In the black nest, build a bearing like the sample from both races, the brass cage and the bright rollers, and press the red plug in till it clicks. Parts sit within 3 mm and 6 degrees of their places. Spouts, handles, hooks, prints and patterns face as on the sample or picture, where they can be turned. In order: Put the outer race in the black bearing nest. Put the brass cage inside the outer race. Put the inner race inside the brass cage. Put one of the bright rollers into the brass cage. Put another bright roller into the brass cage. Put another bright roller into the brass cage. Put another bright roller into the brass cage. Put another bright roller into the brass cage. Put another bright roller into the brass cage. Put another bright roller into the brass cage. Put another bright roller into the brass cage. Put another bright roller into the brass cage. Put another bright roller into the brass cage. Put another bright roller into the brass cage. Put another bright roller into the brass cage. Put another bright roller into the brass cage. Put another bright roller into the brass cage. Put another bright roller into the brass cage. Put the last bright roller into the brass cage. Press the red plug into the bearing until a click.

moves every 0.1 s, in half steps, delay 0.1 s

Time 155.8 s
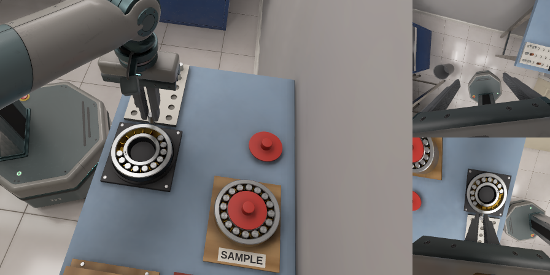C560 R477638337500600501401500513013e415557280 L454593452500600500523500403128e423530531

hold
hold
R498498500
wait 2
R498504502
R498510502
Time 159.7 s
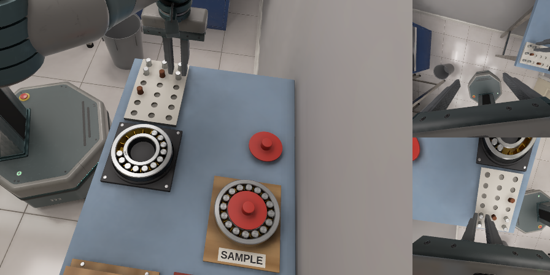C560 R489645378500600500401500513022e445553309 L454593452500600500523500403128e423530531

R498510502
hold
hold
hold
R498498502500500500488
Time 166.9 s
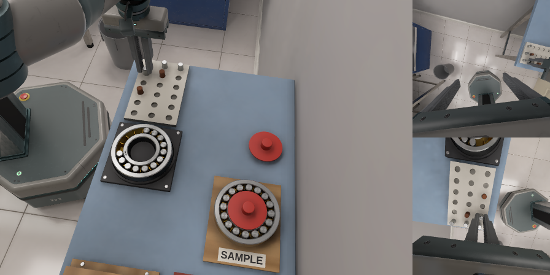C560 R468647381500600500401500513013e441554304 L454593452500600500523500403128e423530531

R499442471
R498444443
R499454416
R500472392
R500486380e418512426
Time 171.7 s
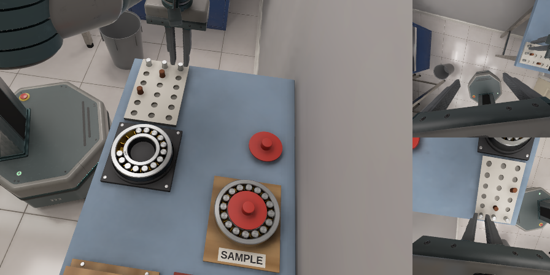C560 R490645385500600500401500514022e448552315 L454593452500600500523500403128e423530531

R498504502
R498508502
R498514500
R498514502
R498510502
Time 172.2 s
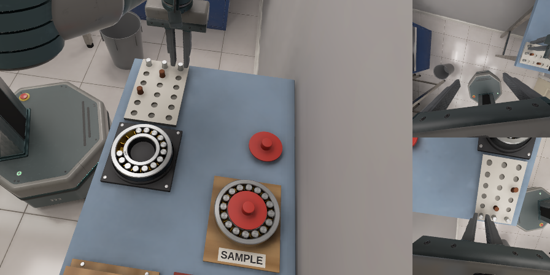C560 R490647385500600500401500513022e449553315 L454593452500600500523500403128e423530531

R498504502
hold
R498498500500500500488
hold
hold
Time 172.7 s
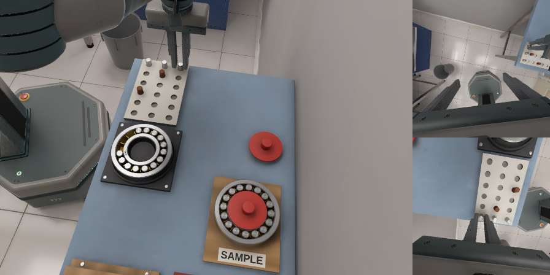C560 R490648385500600500401500513017e449554315 L454593452500600500523500403128e423530531

hold
R498496502
R498488502500500500496
R496476499
R492456490
R484442475
R471442448
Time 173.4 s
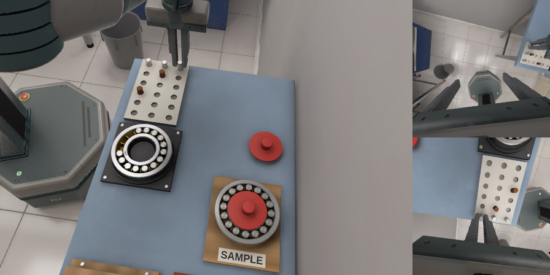C560 R490645385500600500401500513013e448553314 L454593452500600500523500403128e423530531

R460454421
R449474399e432494416
R445486388
R442494386
R442496386
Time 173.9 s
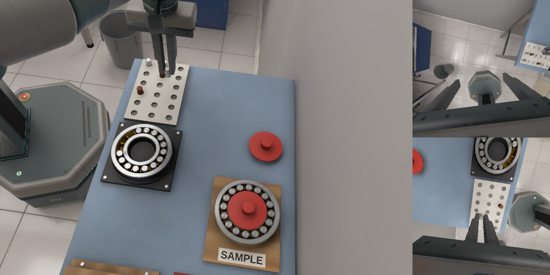C560 R482637369500600501401500513013e436550299 L454593452500600500523500403128e423530531

R442498386
R442500386498500500500
R443502388
R448506395
R458508417
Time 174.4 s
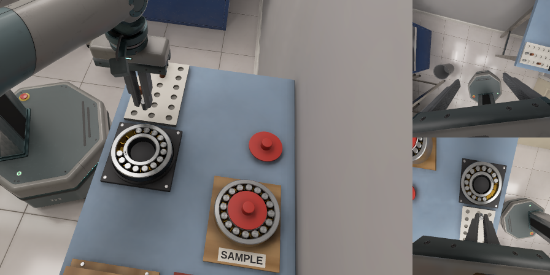C560 R471637344500600501401500513013e415556280 L454593452500600500523500403128e423530531

R470508442
R481506470
hold
hold
hold
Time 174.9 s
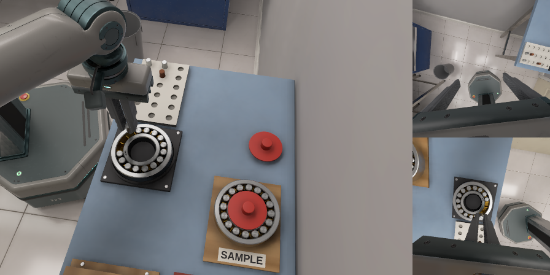C560 R465639332500600500401500513013e403561274 L454593452500600500523500403128e423530531

hold
R498502500
R498510500
R498518500
R498524502
R498524502
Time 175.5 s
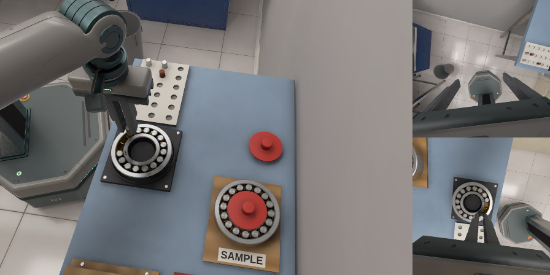C560 R465640332500600500401500513013e403561274 L454593452500600500523500403128e423530531

R498520502
R498512502
R498504502500500500510
R498500502500500500509
hold
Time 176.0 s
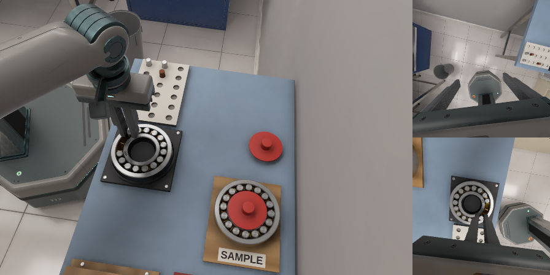C560 R465644332500600500401500513023e404562274 L454593452500600500523500403128e423530531

hold
R498496502
R499490506
R500484512
R506476534e530482516
R513472559e552472528
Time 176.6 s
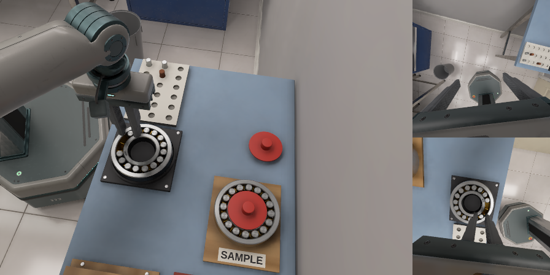C560 R465644332500600500401500513022e404561274 L454593452500600500523500403128e423530531

R522474591e581464547
R530482615e602464566
R531490630e610466577
R532494634e612470588
R532496636e608472595
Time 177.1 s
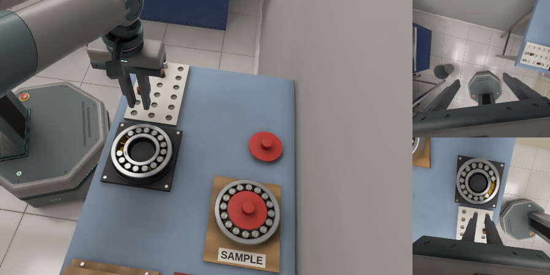C560 R470640351500600500401500513022e420555284 L454594452500600500523500403128e423530531

R532500634
R531508630
R528518621
R523524598
R516526568
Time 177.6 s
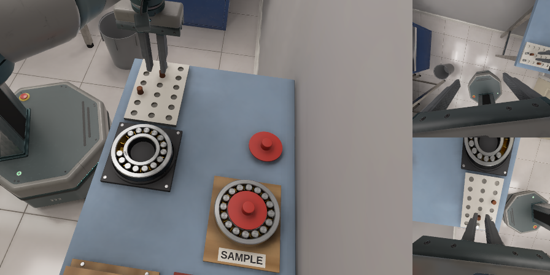C560 R477641378500600499401500514022e441551304 L454593452500600500523500403128e423530531

R507518538
hold
R499500506
hold
hold
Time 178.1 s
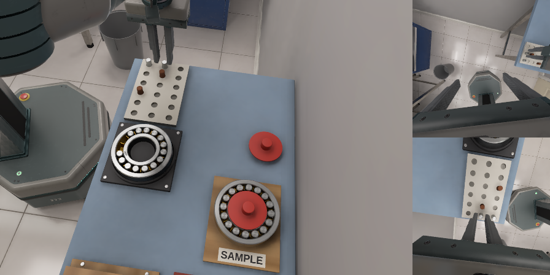C560 R479645386500600500401500514022e447552312 L454593452500600500523500403128e423530531

hold
hold
R498504502
R498510502
R498514502
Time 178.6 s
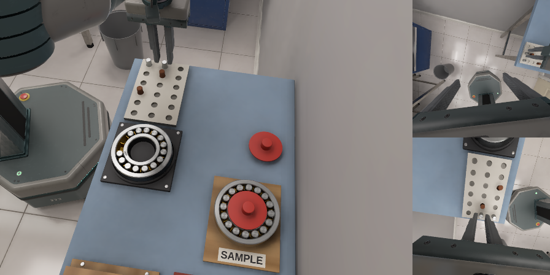C560 R479645387500600500401500513022e447552312 L454593452500600500523500403128e423530531

R498514502
hold
R498504502
hold
R498498502500500500488
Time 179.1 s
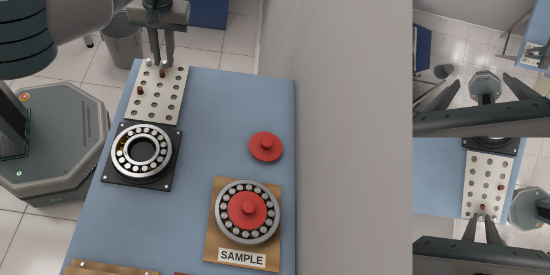C560 R479648387500600500401500513022e447554312 L454593452500600500523500403128e423530531

hold
hold
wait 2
R498488500500500500496
R498474500
R496452497e494474497
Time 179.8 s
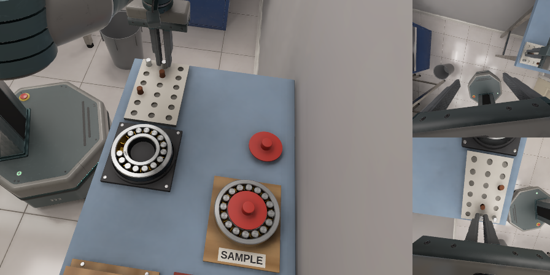C560 R479647387500600500401500513013e447554312 L454593452500600500523500403128e423530531

R495436493
R489436473
R481450450
R472470420
R466484400
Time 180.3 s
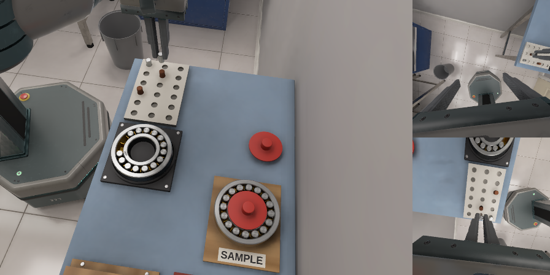C560 R478636381500600500401500513013e443549308 L454593452500600500523500403128e423530531

R464494388
R460498385e416514415
R460498385
R462496385
R462498385
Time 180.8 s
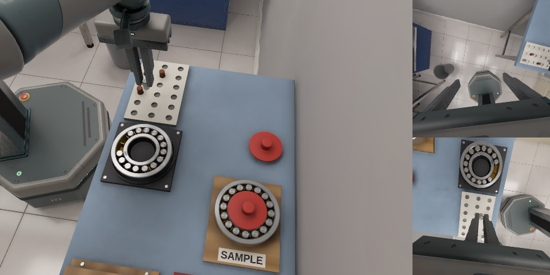C560 R471635358500600501401500513013e426551289 L454593452500600500523500403128e423530531

R462500385
R462504387
R464510396
R471514417
R480516443498500500500
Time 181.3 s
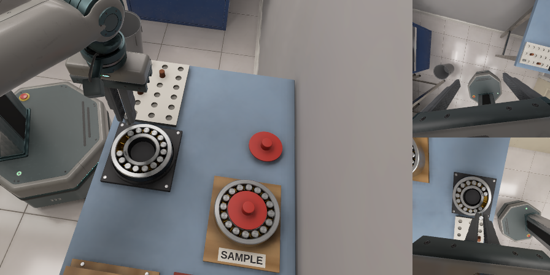C560 R463637334500600501401500513013e405559275 L454593452500600500523500403128e423530531

R487510469
R494504487
hold
hold
R498504500
R498512500
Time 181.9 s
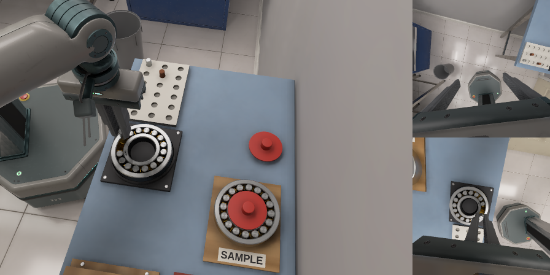C560 R462639329500600500401500513013e399562272 L454593452500600500523500403128e423530531

R498520502
R498524502
R498522502
R498518502
R498510502
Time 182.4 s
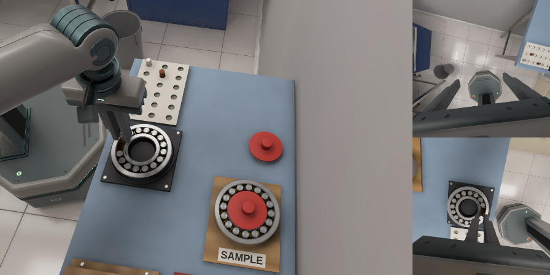C560 R462642329500600500401500513013e399563272 L454593452500600500523500403128e423530531

R498504502500500500510
R498500502500500500509
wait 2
R498496502
R499492506
R500484512
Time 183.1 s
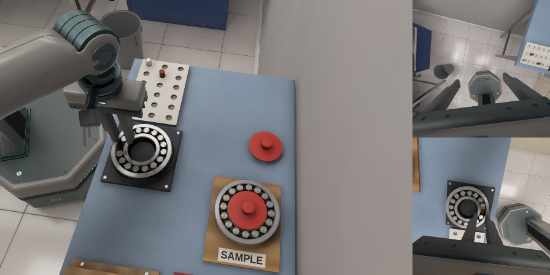C560 R462645329500600500401500513022e399563272 L454593452500600500523500403128e423530531

R503476537
R506470566e552470526
R510474601
R511482626
R513492641
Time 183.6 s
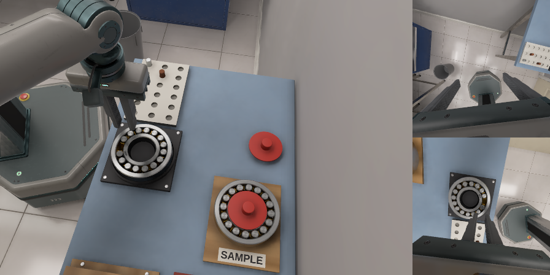C560 R463641338500600500401500513022e406559276 L454593452500600500523500403128e423530531

R514498645
R514502645
R514508645e615474605
R513516641
R512522632
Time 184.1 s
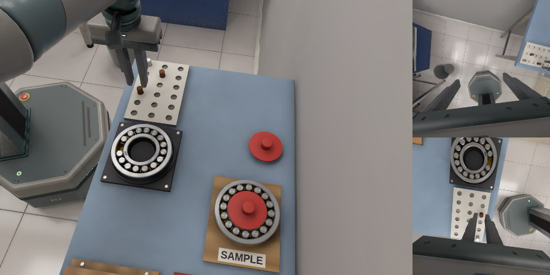C560 R466640367500600499401500513022e430553293 L454593452500600500523500403128e423530531

R509522605
R506516576
R503510541
hold
R499500506
